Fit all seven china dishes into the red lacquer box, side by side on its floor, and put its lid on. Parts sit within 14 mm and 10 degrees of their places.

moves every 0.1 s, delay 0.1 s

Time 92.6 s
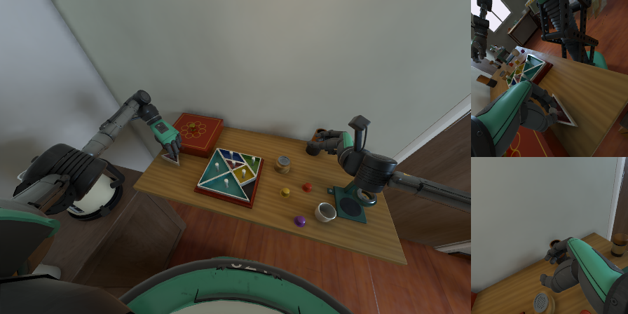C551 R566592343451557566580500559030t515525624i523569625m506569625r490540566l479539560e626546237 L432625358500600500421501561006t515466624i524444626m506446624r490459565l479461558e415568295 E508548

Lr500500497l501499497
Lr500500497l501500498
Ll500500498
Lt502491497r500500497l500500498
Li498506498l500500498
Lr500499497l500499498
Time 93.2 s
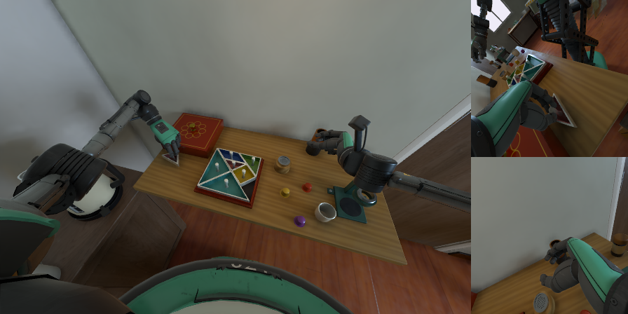C551 R566592343451557566580500559030t515525624i523569625m506569625r490540566l479539560e626546237 L432625358500600500421501562005t515465624i524444626m507446625r491460560l479460554e415568295 E508548

L500499500i498507498m499503498l500499498
L500497500t502490497i499507498r499499498
L501492499500499500500l500499499
L504487498500498500500r499499499
L509484495500494500500i498508497l500499499
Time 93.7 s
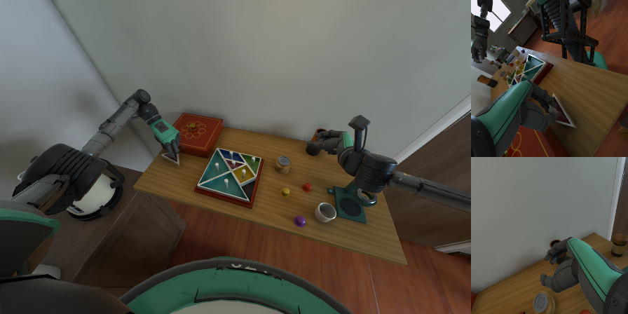C551 R566592343451557566580500559030t515525624i523569625m506569625r490540566l479539560e626546237 L433623358500600500421501561005t515465624i524444626m506446624r490459557l478459552e413568294 E508548

L515482492500490500500t502489497r500499499e483505487
L522483488500486500500r500499499e479506482
L527486486499483500500e481508480
L531487484499481499500
L532488484500480499500
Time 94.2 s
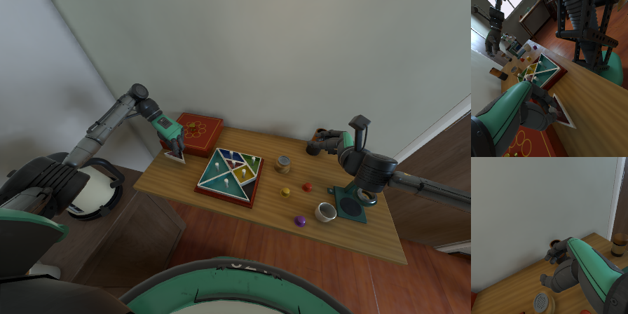C551 R566592343451557566580500559030t515525624i523569625m506569625r490540566l479539560e626546237 L443615353500600499409500541005t515465624i524444626m506446624r490457556l478458551e405572285 E508548

L531488484500480499500
L531488484499480499500
L531489484499480499500e496512482
L532489484500480499500
L532491484500480499500
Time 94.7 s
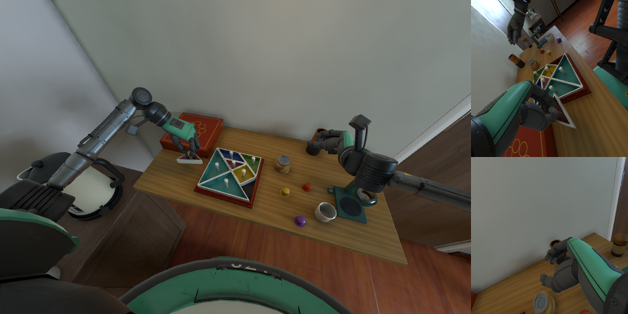C551 R566591343451557566580500559030t515525624i523569625m506569625r490540566l479539560e626546237 L461608343501600499400501502005t515465624i524444626m506446624r490457556l478458551e401578276 E508548

L531493484500480499500
L531496484500480499500
L531498484499480499500
L531499485499481499500
L531499485500481499500
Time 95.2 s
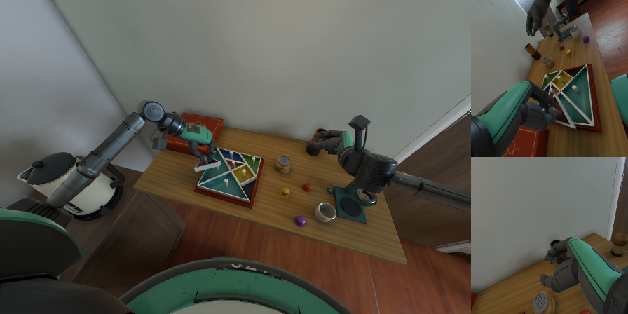C551 R566592343451557566580500559030t515525624i523569625m506569625r490540566l479539560e626546237 L478607335502600499406501467005t515465624i524444626m506446624r490457556l478458551e401582270 E508548

L532500484500480500500t502489496i498509497m500502500
L532500484500480500500
L531499484500480500500
L531499484500480499500
L531502484500480499500
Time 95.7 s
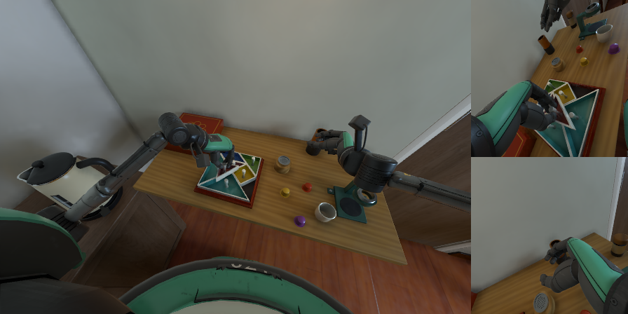C551 R566592343451557566580500559030t515525624i523569625m506569625r490540566l479539560e626546237 L493607328502600500421501439004t514464624i525444626m506446625r490457556l478458551e409589269 E508548

L531504485500480500500
L530507485500481500500
L527510487500483500500
L521511490500487500500
L514509493501491500500i497510496
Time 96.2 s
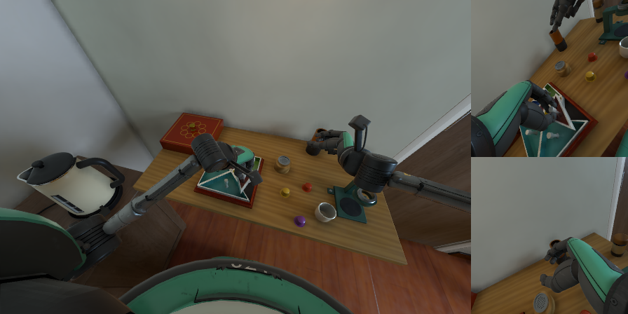C551 R566592343451557566580500559030t515525624i523569625m506569625r490540566l479539560e626546237 L508611320502600500446501416004t514464624i525444626m506446625r490457556l478458551e424597267 E508548

L507506496501495500500
L503503498500498500500
hold
hold
hold
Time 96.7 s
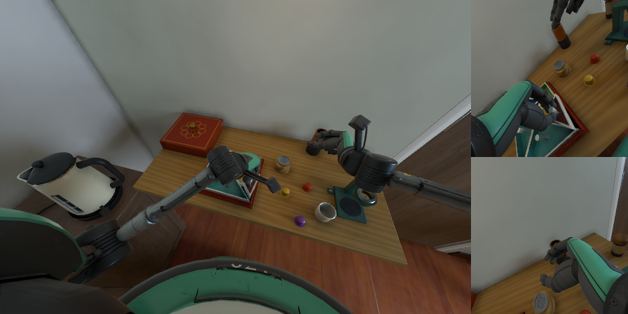C551 R566592343451557566580500559030t515525624i523569625m506569625r490540566l479539560e626546237 L511613319502600501452502413004t514465624i524444626m506446625r490457556l478458551e426599266 E508548

L500500500501498499500
L500500500501495499500
L500500500502493498500
L500501500503492498500
L500502500503493498500
